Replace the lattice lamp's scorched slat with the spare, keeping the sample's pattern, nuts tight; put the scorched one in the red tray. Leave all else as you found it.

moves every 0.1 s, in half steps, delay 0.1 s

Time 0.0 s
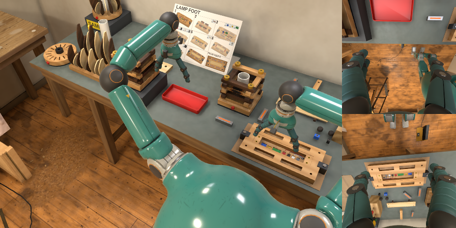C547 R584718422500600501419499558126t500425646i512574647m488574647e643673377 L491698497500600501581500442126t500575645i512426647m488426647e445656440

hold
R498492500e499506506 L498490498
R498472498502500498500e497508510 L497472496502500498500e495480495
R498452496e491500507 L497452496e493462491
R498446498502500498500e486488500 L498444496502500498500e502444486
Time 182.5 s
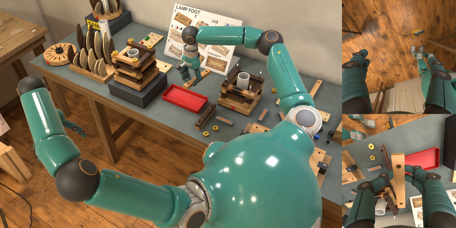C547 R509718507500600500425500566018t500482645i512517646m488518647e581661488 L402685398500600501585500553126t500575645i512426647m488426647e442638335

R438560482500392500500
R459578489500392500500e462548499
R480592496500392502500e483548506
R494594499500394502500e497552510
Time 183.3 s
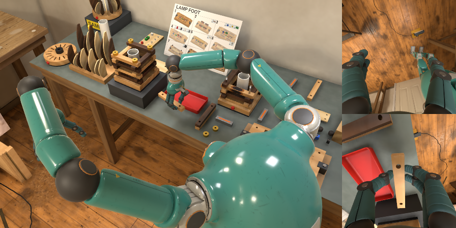C547 R494751503500600500431500428018t500482645i512517646m488517646e566682488 L402685398500600501585500553126t500575645i512426647m488426647e442638335

R500570498500484500500
R500546500
R500528500
R500520500
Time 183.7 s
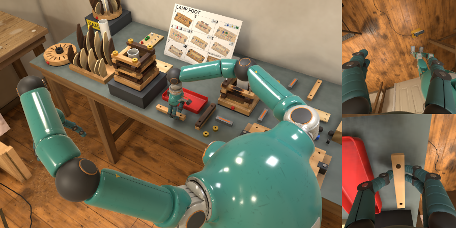C547 R494766503500600499444500417018t500482645i512517646m488517646e565691488 L402685398500600501585500553126t500575645i512426647m488426647e443638335

R500510500
hold
hold
R500502500
R500504500
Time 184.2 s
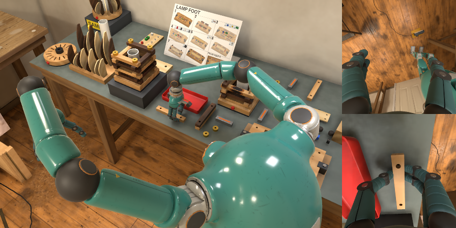C547 R494768503500600500443500418018t500482645i512517646m488517646e565692488 L402685398500600501585500553126t500575645i512426647m488426647e443638335

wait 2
Rt500509497i500493498m500492498
Rt500501500i500499500m500499500
Rt500499500i500501500m500501500
Rt500498500i500503500m500503500
Rt500497500i500504500m500504500
Rt500493500i500507500m500507500
Rt500492500
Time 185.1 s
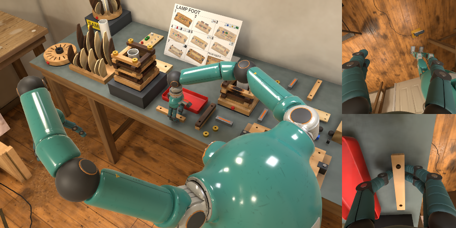C547 R494769503500600500443500418024t500479645i512520646m488520646e565692488 L402685398500600501585500553126t500575645i512426647m488426647e442638335

Rt500493500
Rt500497500
Rt500501500
hold
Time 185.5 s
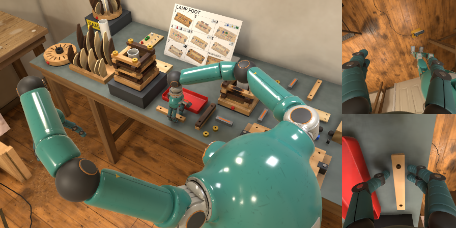C547 R494769503500600500443500418037t500472646i512526646m488526646e565692488 L402685398500600501585500553126t500575645i512426647m488426647e443638335

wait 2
R500498500
R500484500
R500462502
R500434502500502500500
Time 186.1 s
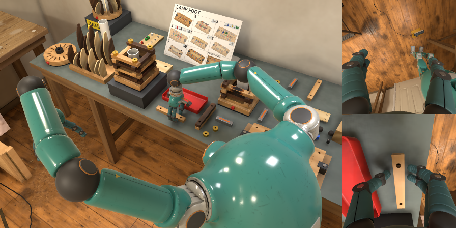C547 R494766503500600500443500418036t500473646i512526646m488526646e565692488 L402685398500600501585500553126t500575645i512426647m488426647e442638335

R500410500500506500500e508446501
R500394500500518500500e506436499
R500390500500534500500e505438495
R502392500500546500500e503442492
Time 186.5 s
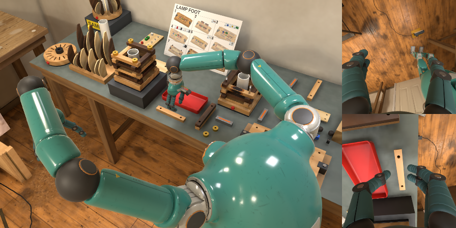C547 R494746503500600500435500424036t500473646i512526646m488526646e567681488 L402685398500600501585500553126t500575645i512426647m488426647e443638335

R506390503500550498500e503442490
R521402509500552498500e517448494
R546416522500554500500e542454503
R573440533500554500500e565464510
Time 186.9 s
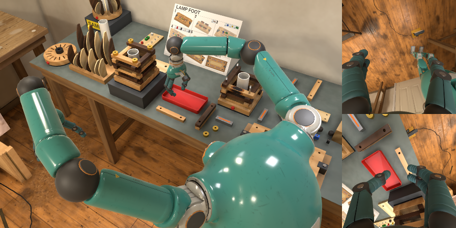C547 R497724505500600500412500453036t500473646i512526646m488526646e569669487 L402685398500600501585500553126t500575645i512426647m488426647e442638336

R592472539500552500500e581480516
R600492542500552500500e589488515
R602500542498552500500e589494511
R602500542500552500500e586496506
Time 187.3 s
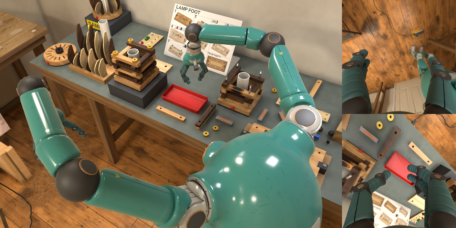C547 R517718513500600500400500491036t500473646i512526646m488526646e586663489 L402685398500600501585500553126t500575645i512426647m488426647e443638335

R601500544500554498500e583496500
R601500544500554498500e577498495
R602500542500552500500e573500493
R596502540500548500500e568500490
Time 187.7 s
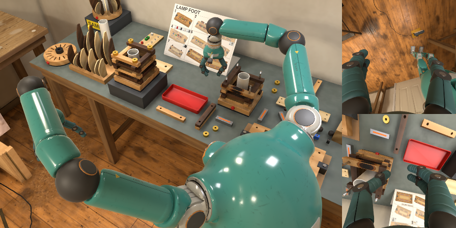C547 R539718523500600500405500531036t500473646i512526646m488526646e604663490 L402685398500600501585500553126t500575645i512426647m488426647e442638335

R584512536498542500500e556504491
R563518528500530498500
R534520516500516498500
R513518506
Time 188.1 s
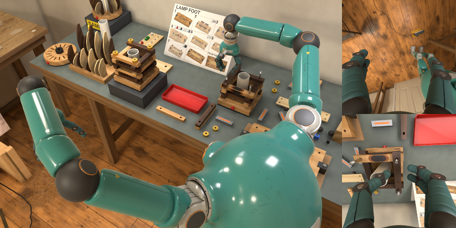C547 R555721530500600500417500556036t500473646i512526646m488526646e616663488 L402685398500600501585500553126t500575645i512426647m488426647e442638335

R504510500500500500500
hold
hold
hold
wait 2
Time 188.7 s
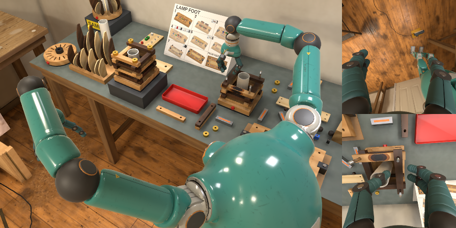C547 R556723530500600500417500556036t500473646i512526646m488526646e618664488 L402685398500600501585500553126t500575645i512426647m488426647e442638335

hold
R500522498
R501542494
R500552496
R500548498
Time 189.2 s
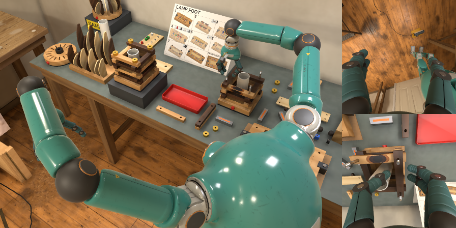C547 R556727530500600500417500556036t500473646i512526646m488526646e618666488 L402685398500600501585500553126t500575645i512426647m488426647e442638335

R500538498
R500524500
R500510500
R500504500
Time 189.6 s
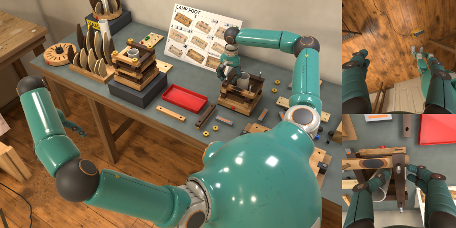C547 R556735529500600500417500556036t500473646i512526646m488526646e619669489 L402685398500600501585500553126t500575645i512426647m488426647e442638335

hold
Rt500504500i500496500m500496500
Rt500512500i500489500m500488500
Rt500512500i500489500
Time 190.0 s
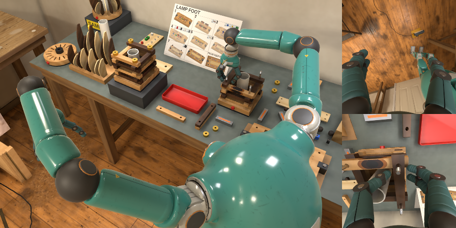C547 R556736529500600500417500556032t500475646i512524646m488524646e619669489 L402685398500600501585500553126t500575645i512426647m488426647e442638335

Rt500511500i500489500m500489500
Rt500504498i500498499m500497499
Rt500511494i500493496m500492496
Rt500518491i500488494m500487494
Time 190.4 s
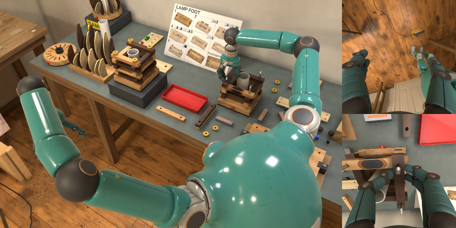C547 R556735529500600500417500556020t500481646i512518647m488518648e619669489 L402685398500600501585500553126t500575645i512426647m488426647e442638335

Ri500487495m500486494
R500500500t500519492i500485495m500485494
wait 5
R500490500
R500478500
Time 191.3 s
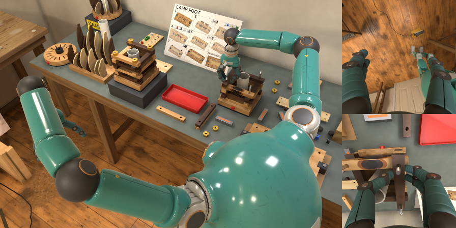C547 R556736529500600500417500556019t500482645i512518646m488518646e619669489 L402685398500600501585500553126t500575645i512426647m488426647e442638335

R500468500
R500464500
R500460502
R500460502e497480494
